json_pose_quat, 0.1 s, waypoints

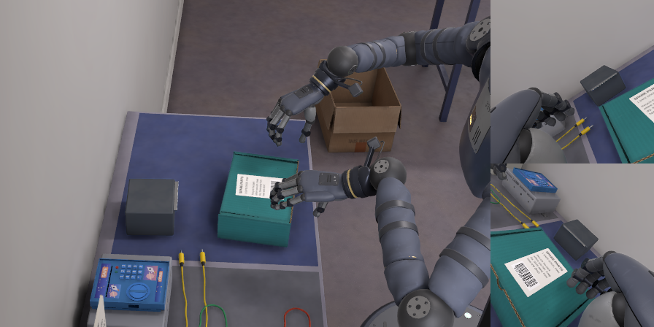R 506 -134 156, 10 19 -98, 85 49 18, 52, tips 15 14 125, 21 81 126, 4 81 126, -13 81 122, -28 85 110. L 479 112 173, 37 -14 -92, -93 -3 -37, 85, tips 15 3 125, 22 -96 126, 4 -97 125, -13 -97 122, -28 -96 107. Base. Camera 519 1294 1249, 5 -77 -64, -99 -11 5
{"right": {"position": [0.506, -0.134, 0.156], "rotation": [0.002, -0.494, -0.863, -0.107], "gripper": 0.052, "thumb": [0.015, 0.014, 0.125], "index": [0.021, 0.081, 0.126], "middle": [0.004, 0.081, 0.126], "ring": [-0.013, 0.081, 0.122], "little": [-0.028, 0.085, 0.110]}, "left": {"position": [0.479, 0.112, 0.173], "rotation": [0.084, -0.692, 0.693, -0.185], "gripper": 0.085, "thumb": [0.015, 0.003, 0.125], "index": [0.022, -0.096, 0.126], "middle": [0.004, -0.097, 0.125], "ring": [-0.013, -0.097, 0.122], "little": [-0.028, -0.096, 0.107]}, "base": [0.000, 0.000, 0.000]}

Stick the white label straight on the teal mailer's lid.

{"right": {"position": [0.503, -0.149, 0.162], "rotation": [0.008, -0.513, -0.849, -0.124], "gripper": 0.085, "thumb": [0.015, -0.004, 0.125], "index": [0.021, 0.097, 0.125], "middle": [0.004, 0.097, 0.126], "ring": [-0.013, 0.097, 0.122], "little": [-0.027, 0.095, 0.107]}, "left": {"position": [0.478, 0.112, 0.172], "rotation": [0.084, -0.692, 0.693, -0.184], "thumb": [0.015, 0.003, 0.124], "index": [0.021, -0.096, 0.125], "little": [-0.028, -0.098, 0.106]}}
